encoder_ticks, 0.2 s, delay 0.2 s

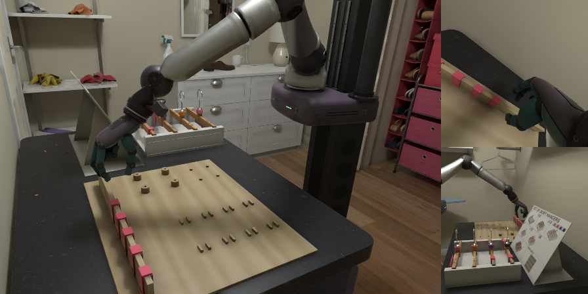R joints -46 63 -41 74 65 24 -32, 684 254 869, -1 0 -100, 98 21 -1, 34, tips 15 22 124, 24 71 125, 7 71 126, -10 40 66, -21 39 60. Torso joints 692. Base. Camera 649 987 1223, -27 -89 -37, -96 28 3
1529,2769,1585,2891,2788,2318,1688,34,15,22,124,24,71,125,7,71,126,-10,40,66,-21,39,60,692,0,0,2048

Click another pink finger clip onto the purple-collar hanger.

1510,2838,1571,2825,2798,2314,1739,34,15,21,124,24,71,125,7,71,126,-10,40,66,-21,39,60,692,0,0,2048
